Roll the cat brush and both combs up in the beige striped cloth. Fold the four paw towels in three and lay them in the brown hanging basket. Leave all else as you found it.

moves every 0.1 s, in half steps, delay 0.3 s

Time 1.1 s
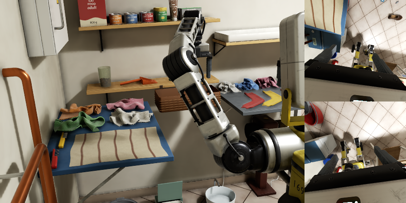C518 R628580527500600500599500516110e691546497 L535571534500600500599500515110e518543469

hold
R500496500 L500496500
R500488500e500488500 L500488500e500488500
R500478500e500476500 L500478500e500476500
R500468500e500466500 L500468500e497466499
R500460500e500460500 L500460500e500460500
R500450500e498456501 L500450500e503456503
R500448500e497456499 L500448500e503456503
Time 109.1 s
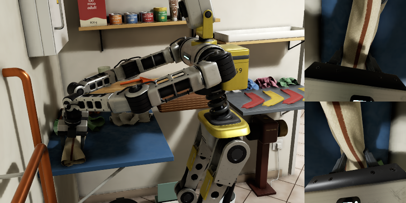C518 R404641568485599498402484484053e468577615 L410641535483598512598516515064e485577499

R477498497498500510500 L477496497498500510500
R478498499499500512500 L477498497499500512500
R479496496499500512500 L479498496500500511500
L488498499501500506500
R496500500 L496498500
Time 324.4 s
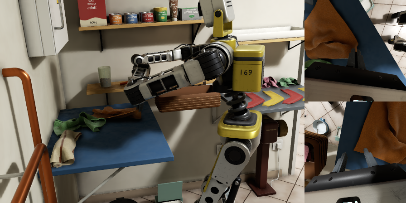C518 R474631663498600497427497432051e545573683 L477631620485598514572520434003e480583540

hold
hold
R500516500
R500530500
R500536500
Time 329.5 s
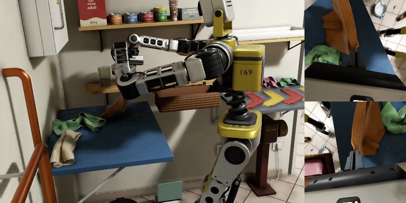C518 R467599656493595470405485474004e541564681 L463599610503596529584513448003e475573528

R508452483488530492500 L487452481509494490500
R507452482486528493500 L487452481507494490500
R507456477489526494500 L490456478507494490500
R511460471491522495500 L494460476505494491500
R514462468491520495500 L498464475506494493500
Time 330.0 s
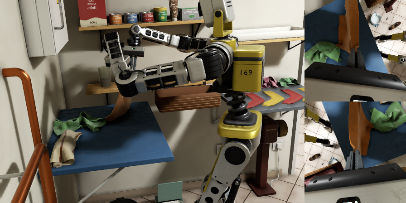C518 R469586651490592462401489502004e542560683 L460586605511592537589508454003e474570524

R514464468491520495500 L498464475506494493500
R515462469491522495500 L497464473506496493500e498482477
R515462469491522495500 L495462474505496491500e499472472
R514462468491520495500 L495462474505496491500e500470470
R513466470491518495500 L496466476506494493500
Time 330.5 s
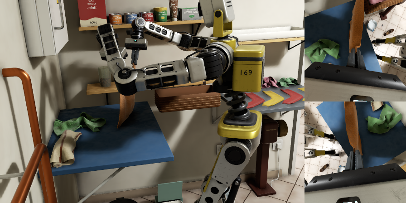C518 R472576643485589457403495523004e544557684 L458576598515589542591504459003e473567520

R507478482494512496500 L497480484
L500492496
hold
hold
hold
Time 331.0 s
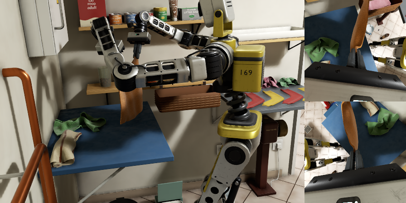C518 R475567637482586453407500537004e545555685 L458568593518587547593500463003e473561513

hold
hold
hold
hold
hold
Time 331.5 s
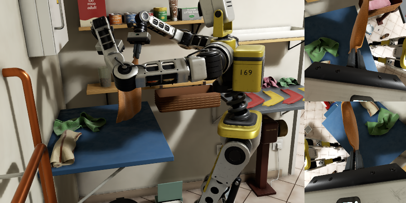C518 R475568637482586453407500537004e545555685 L457567593518587546593500463003e473561514

hold
hold
hold
hold
hold
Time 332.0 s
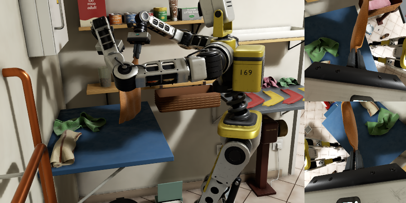C518 R475568637482586453407500537004e544555685 L458568593518587546593500463003e473561514

hold
hold
hold
hold
hold
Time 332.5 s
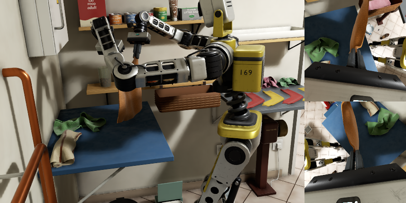C518 R475568637482586453407500537004e544555685 L458568593518587546593500463003e473561514

hold
hold
B501500506
B503500518
B505500532
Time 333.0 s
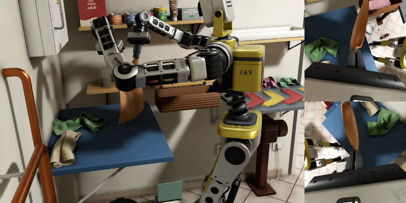C518 R475568637482586453407500537004e545555685 L458568593518587546593500463003e473561514

R498500496 L498502496 B508500546
R498500496 L498500496 B510501557
B511501565
L499500498 B511501570
B512501573
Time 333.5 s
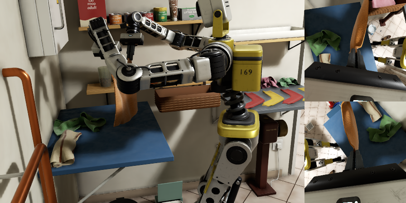C518 R464567623488586451403500525004e526555680 L452568577512587548597500476003e479561501

B512501572
R499500498 B511500567
R500500500501498502500 B510500560
B508500550
B506501537
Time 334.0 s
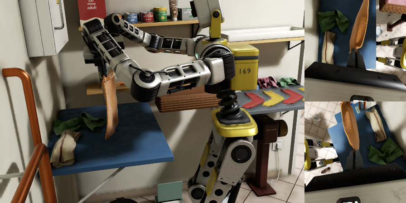C518 R449568595500587450400501501004e499555667 L448568547500587550600500499003e491561482

R501500502 B504500522
B501500509
R501500506 L500500504
hold
R502500499500500500500
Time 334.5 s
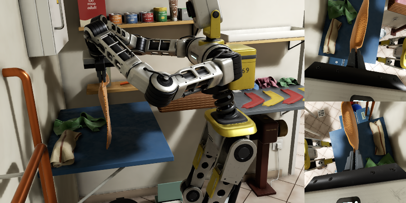C518 R443568577507587451401500486004e479555653 L450568530493587550599500514003e503561469

R499500498
hold
hold
hold
hold
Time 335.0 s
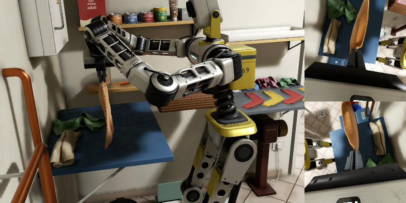C518 R443568577507587451401500486004e480555653 L450568530493587549599500514003e503561470

hold
hold
hold
hold
hold
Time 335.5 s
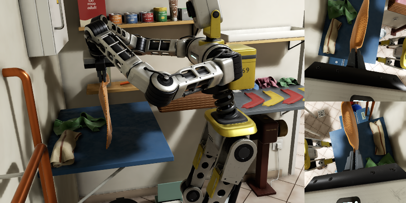C518 R443568577507587451401500486004e480555653 L450568530493587549599500514003e503561469

hold
hold
hold
hold
hold
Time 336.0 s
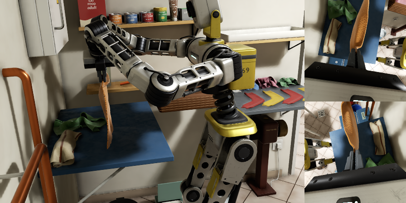C518 R443568577507587451401500486004e480555653 L450568530493587549599500514003e503561469

hold
hold
hold
hold
R497502499 L497502499
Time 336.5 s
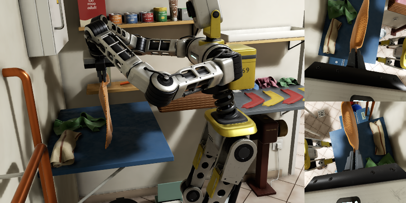C518 R443568577507587451401500486004e480555653 L450568530493587549599500514003e503561469

R486512498 L487510495
R473522494 L474520490
R466526493 L466526487
R469526494 L470526487
R492528497 L493528494
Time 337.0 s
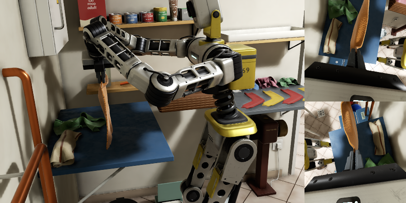C518 R441569577507587451401500486004e479555653 L448569529493587549599500514003e503561470

R516532502 L515532500500500500500
R528534505 L528534503
R531534506 L530534504
R536536506 L535536504
R540536506 L539538505500502500500
